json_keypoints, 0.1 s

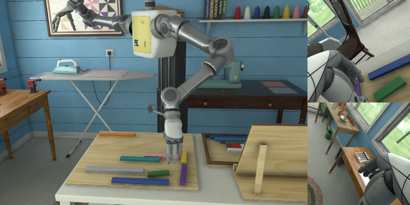R 496 -329 548, 0 0 -100, 100 0 0, 104, tips 9 -10 133, 25 112 135, 7 113 135, -11 113 131. L 422 712 90, -2 -4 -100, -46 -89 5, 28, tips 15 -28 134, 26 -73 135, 7 -73 135, -11 -43 71. Base. Camera 948 1423 604, -51 -80 -31, -84 54 -2
{"right": {"points": [496.2, -328.3, 667.6, 434.4, -328.8, 547.6, 558.1, -328.9, 547.6], "thumb": [8.8, -10.0, 133.1], "index": [24.9, 112.3, 134.9], "middle": [6.5, 112.7, 135.3], "ring": [-11.4, 113.1, 131.3]}, "left": {"points": [424.6, 717.3, 210.2, 410.8, 690.6, 91.5, 432.9, 733.7, 89.2], "thumb": [14.9, -28.4, 134.2], "index": [25.7, -73.0, 135.4], "middle": [7.3, -73.3, 135.3], "ring": [-10.8, -43.5, 70.8]}, "base": [0.0, 0.0, 0.000]}

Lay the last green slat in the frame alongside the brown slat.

{"right": {"points": [495.8, -328.5, 667.7, 434.1, -328.8, 547.6, 557.8, -328.9, 547.7]}, "left": {"points": [452.8, 694.3, 185.2, 442.0, 671.5, 65.4, 462.9, 715.0, 65.0], "thumb": [15.4, -28.8, 134.3], "index": [25.7, -72.8, 135.4], "middle": [7.3, -73.2, 135.3], "ring": [-10.8, -43.5, 70.5]}, "base": [-0.1, 0.2, 0.000]}
